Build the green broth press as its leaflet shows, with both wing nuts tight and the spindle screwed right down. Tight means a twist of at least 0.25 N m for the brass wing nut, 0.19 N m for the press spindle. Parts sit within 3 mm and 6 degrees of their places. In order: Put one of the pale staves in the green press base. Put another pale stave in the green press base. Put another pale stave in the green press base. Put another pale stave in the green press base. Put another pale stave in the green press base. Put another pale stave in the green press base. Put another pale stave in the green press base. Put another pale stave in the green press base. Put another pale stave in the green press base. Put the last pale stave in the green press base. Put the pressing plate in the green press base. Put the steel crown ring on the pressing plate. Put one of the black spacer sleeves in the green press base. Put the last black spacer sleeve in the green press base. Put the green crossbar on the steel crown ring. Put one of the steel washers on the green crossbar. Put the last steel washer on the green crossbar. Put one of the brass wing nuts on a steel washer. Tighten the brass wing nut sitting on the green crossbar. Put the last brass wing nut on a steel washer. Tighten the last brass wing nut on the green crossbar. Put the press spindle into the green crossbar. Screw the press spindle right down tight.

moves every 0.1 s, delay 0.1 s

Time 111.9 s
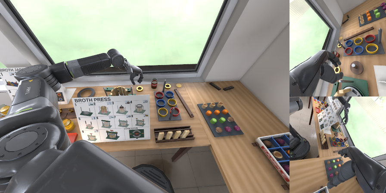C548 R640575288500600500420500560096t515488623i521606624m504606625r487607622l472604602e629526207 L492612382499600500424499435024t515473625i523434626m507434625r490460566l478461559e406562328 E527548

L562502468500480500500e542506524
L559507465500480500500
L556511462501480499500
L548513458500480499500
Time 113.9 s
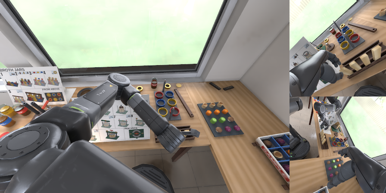C548 R640574288500600500420500560096t515488623i521606624m504606625r487607622l472604602e629526208 L523635310500600500508500400024t515473625i523434626m507434625r490460566l478461559e468579338 E527548

L499508500499499500500e503497500
L499514500e505495500
L499516500e507493500
L499514499e508493500
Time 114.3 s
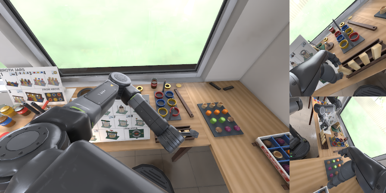C548 R640575288500600500420500560096t515488623i521606624m504606625r487607622l472604602e629526208 L523641310500600500509500400024t515473625i523434626m507434625r490460566l478461559e469577338 E527548

L499510499t500496500i500503500m500503500e508494500
L498505499t500494500i500506500m500505500
L498501500m500505500
Lt500495500i500506500m500505500
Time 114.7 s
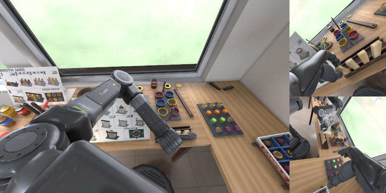C548 R640575288500600500420500560096t515488623i521606624m504606625r487607622l472604602e629526208 L523643310500600500509500400014t515468625i523439626m507438625r490460566l478461559e471576338 E527548

Lt500495500i500506500m500505500
Lt500495500i500506500m500505500
Lt500498499i500502499m500501499
Lt500492497i500503498m499502498r500500499
